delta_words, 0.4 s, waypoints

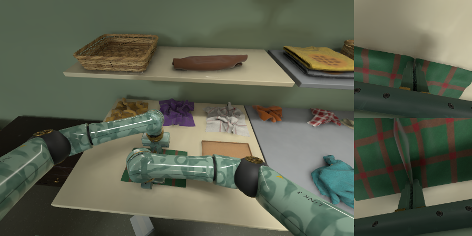R -96 574 211, 1 99 17, 100 0 -8, 3. L -85 575 342, 1 100 1, 100 -1 -9, 3. Base. Head 6 46. Camera 1409, 0 72 70, 100 0 0

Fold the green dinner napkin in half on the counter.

R up 18 away 1 tipaway 0 close 1 L left 1 up 18 tipaway 0 close 3
